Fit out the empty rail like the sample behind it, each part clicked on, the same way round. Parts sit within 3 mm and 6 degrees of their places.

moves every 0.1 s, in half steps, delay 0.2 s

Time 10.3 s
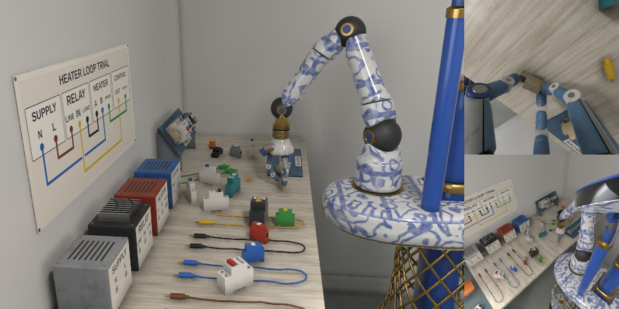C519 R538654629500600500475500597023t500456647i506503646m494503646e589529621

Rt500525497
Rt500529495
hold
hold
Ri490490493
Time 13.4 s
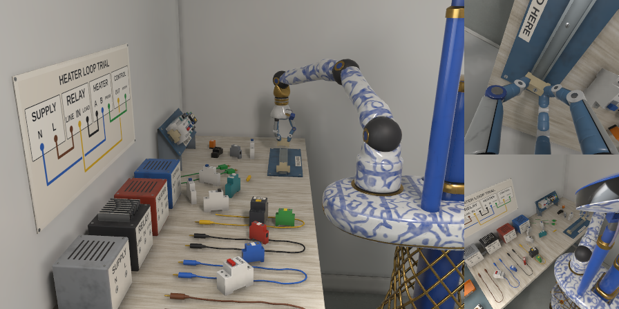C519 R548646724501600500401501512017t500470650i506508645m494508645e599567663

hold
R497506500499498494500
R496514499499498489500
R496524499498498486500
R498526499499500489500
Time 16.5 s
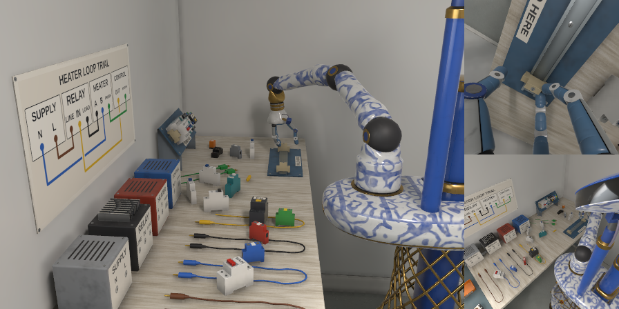C519 R547651724509600499401509511044t500432648i508505647m487503646e594572664

R503496500i496496498m515499499
R497486497i495494497m515501499
R490474487500498500500i494492496m515501499
R483462451500496500500m510498498
R478456413499492502500t500503500i497500499m500498499
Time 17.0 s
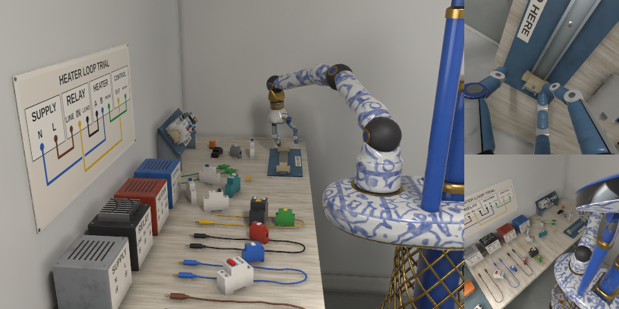C519 R547649723510600500401510511039t500432648i508502647m497506647e594570663

R475462388499490502500t500505499i499505500m496497498
R471472379499490502500i500506501m496497498e522426456
R471480377499490502500t500503499m498498499e518436458
R471482377497490503500e511442455
R471484377497490503500e503448454
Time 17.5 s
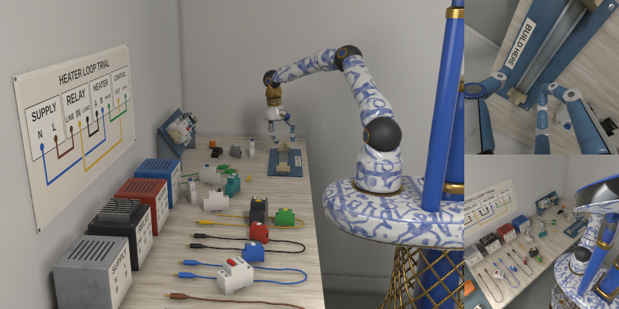C519 R540641696509600501400509503036t500437647i507503646m493505647e599551653

R471486377497490503500e499454453
R471488377496490502500e495458455
R472488375496490502500e492464455
R469488375497490503500e489468456
R469490375499490502500e485472458
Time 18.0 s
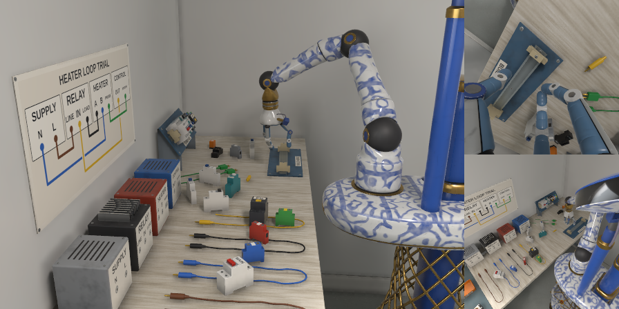C519 R533637664507600501400507494036t500438647i507503646m493504647e598538640

R469492375499490502500
R469494375497490503500
R470494374496488502500
R470492374496488502500
R469494375497490503500e471492469
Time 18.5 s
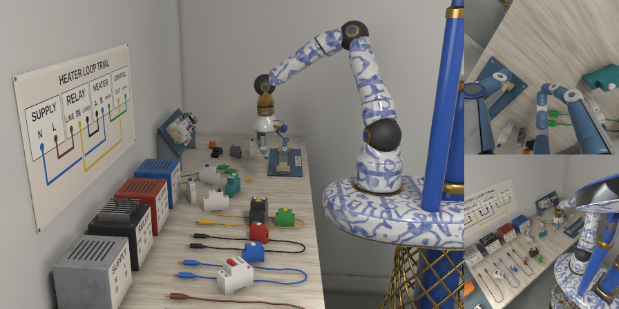C519 R526635631505600502401505484036t500438647i507504646m493504647e593532628

R471494377497490503500e467496474
R471496377499490502500e462500474
R470496378499490502500
R468496377497490503500
R471496377497490503500
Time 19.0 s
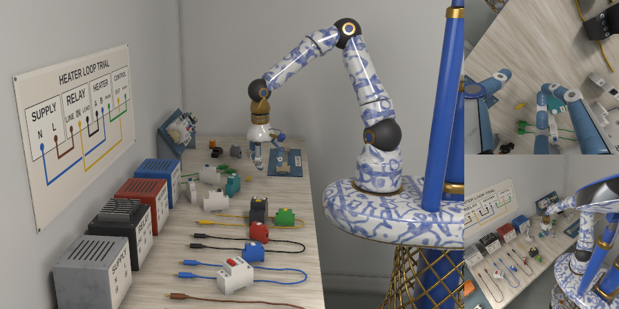C519 R518634596503600502403504475036t500438647i507504646m493504647e583531620

R471498377497490503500
R471498377497488503500e440520470
R472498378497488503500
R472498378497490503500
R471500377499490502500
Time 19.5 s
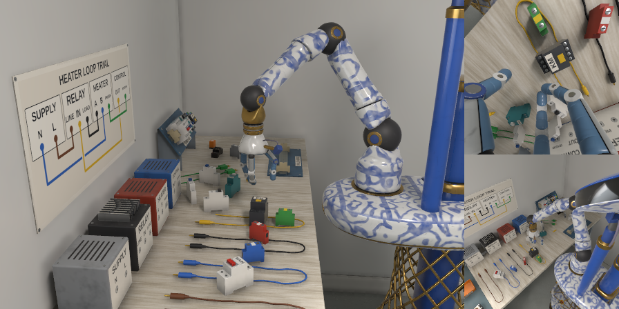C519 R511633567501600501406502466036t500438647i507504646m493504647e568534610

R471500377499490502500
R471502379497490503500e439538441
R472500378497490503500e443542437
R471500377497490503500e448544427
R471502377497490503500e454546420
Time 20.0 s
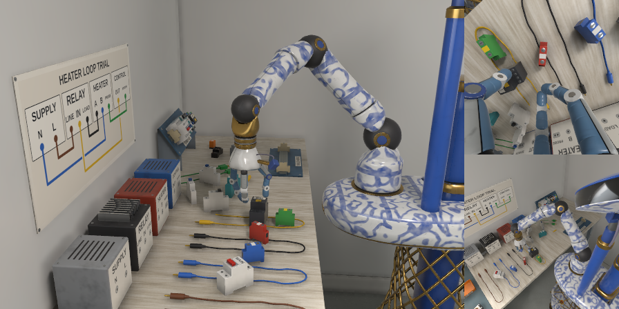C519 R504633535500600500409501458036t500438647i507504646m493504647e552544594

R471504379497490503500e461550415
R471504379497490503500e469556408
R471504377498490506500e476562399
R471506377498488506500
R470508378497488503500
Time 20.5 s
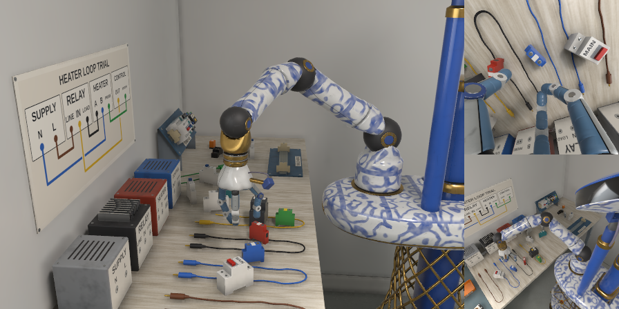C519 R496634499499600499414499449036t500438647i507504646m493504647e542558570

R470510384497490503500
R479514411497492503500
R489514447
R491506480499498504500
R495502493
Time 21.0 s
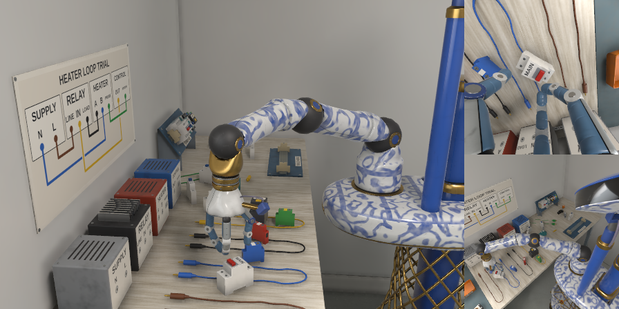C519 R492637477499600498418498443036t500438647i507504646m493504647e545579541

hold
hold
hold
hold
R503508500
R505520497501502498500
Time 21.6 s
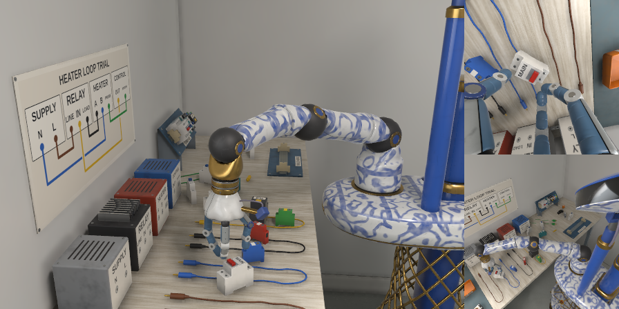C519 R491638476497600498418496443036t500438647i507504646m493504647e545580540

R507534498
R505542497
R502538501500502500500
R502528501
R500514500
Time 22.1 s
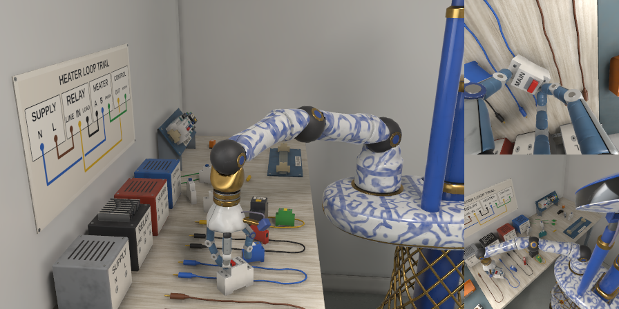C519 R492646476498600499417497444036t500438647i507504646m493504647e544582540

R500504500
hold
hold
Rt500515500i490495492m508495493
Rt500519500i489494490m510494491
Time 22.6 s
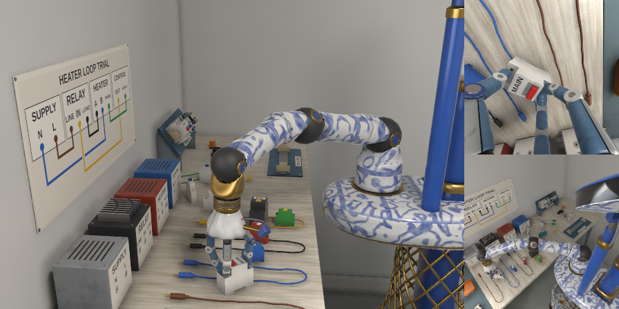C519 R493648476498600499417497445036t500438647i507504646m493504647e544583541

Ri489495491m510494491
Rt500522498i489494490m511494490
Rt500531496m512493490
Rt500530495i489493491m512493490
Ri482487484
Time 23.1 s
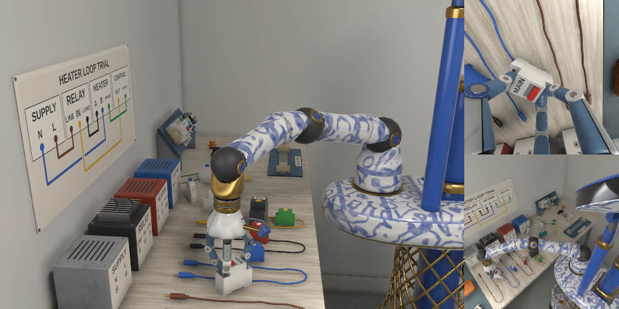C519 R493648476498600499417498445027t500450647i505505643m494505644e544583541

Rt500525495i482484483m517484484
Rt500524495
Ri483484484
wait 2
R500482500
R500462503
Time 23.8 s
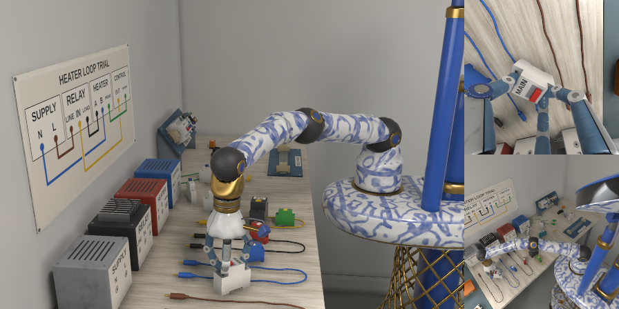C519 R493648476498600499417498445028t500452647i505507642m494507643e544583541

R505434519500510500500
R511418537500522500500
R517430565500536500500e491414582
R524454586500548500500e493410605
R529472598498554499500
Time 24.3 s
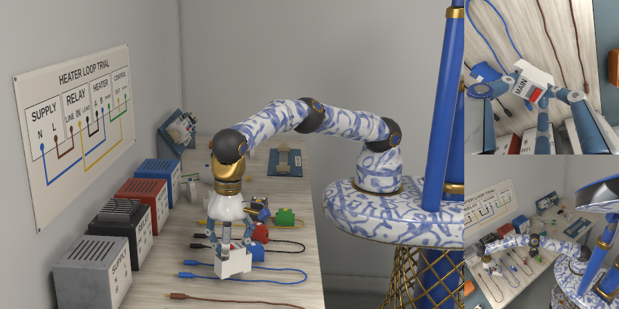C519 R494634481497600499412497453027t500452648i505507642m494507643e544569550

R532480600498556499500
R532484600501556498500
R531484599501556498500
R531486599500556497500
R530488601500558497500e546444565
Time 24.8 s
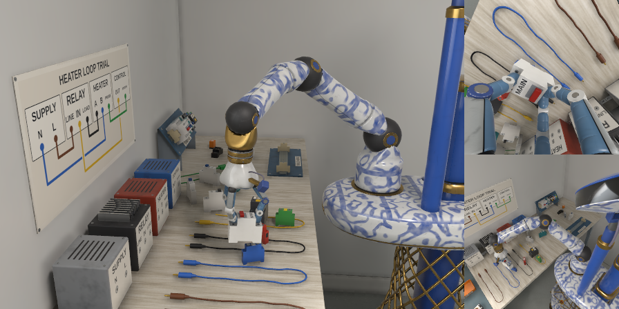C519 R501628506497600500400497500027t500452648i505507642m494507643e549548574

R530488601501558498500e551448558
R529490598501556498500
R529490598501556498500
R529490598501556498500
R531492599501556498500
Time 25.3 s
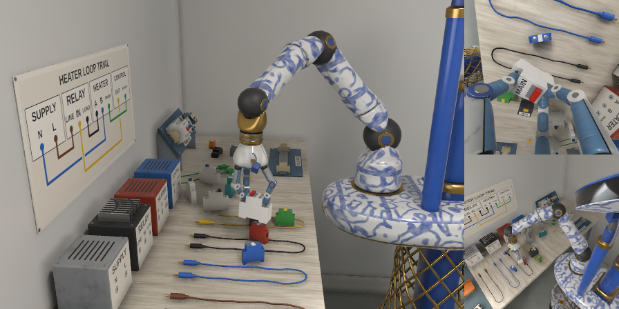C519 R509626531497600501413497549027t500452648i505507642m494507643e564533588

R531492599500556500500
R529492598500556500500
R531492599501556498500
R531494599500556497500
R529496598501554498500
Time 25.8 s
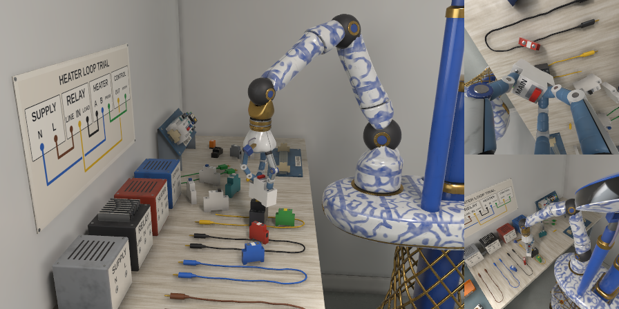C519 R517624557498600502448497586027t500452648i505507642m494507643e582524592

R529496598501554498500
R530496596501556498500
R531496599501556498500
R531496599501556498500
R531498599501556498500
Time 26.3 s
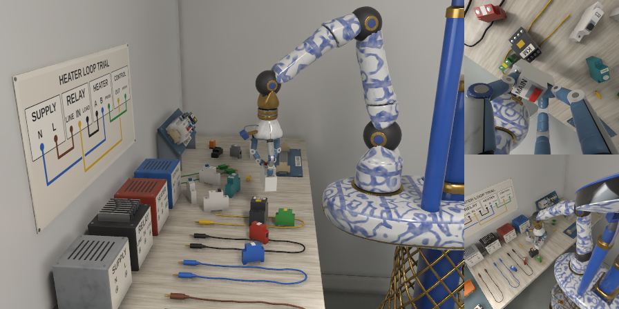C519 R524624583501600502496498600027t500452648i505507642m494507643e595521592

R530498596500556500500
R530498596500554500500
R529498598501556498500
R531500599501556498500
R531500599501556498500
